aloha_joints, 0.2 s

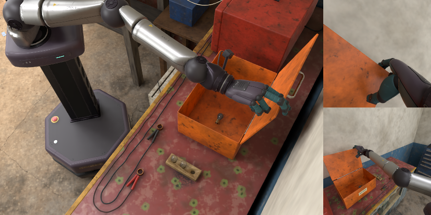R joints -70 84 -80 36 -30 -11 108, 617 707 348, 52 53 -67, 46 49 74, 78, tips 15 2 125, 23 96 125, 6 93 125, -10 40 66, -21 39 59. Torso joints 765. Camera 1017 353 1137, -52 6 -85, 20 98 -5
[-1.223, 1.473, -1.392, 0.623, -0.532, -0.200, 1.884, 0.81, 0.015, 0.002, 0.125, 0.023, 0.096, 0.125, 0.006, 0.093, 0.125, -0.010, 0.040, 0.066, -0.021, 0.039, 0.059, 0.765]

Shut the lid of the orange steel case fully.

[-1.345, 1.483, -1.488, 0.850, -0.392, -0.314, 1.821, 0.70, 0.015, 0.009, 0.126, 0.023, 0.091, 0.127, 0.006, 0.089, 0.125, -0.010, 0.040, 0.063, -0.021, 0.039, 0.057, 0.764]
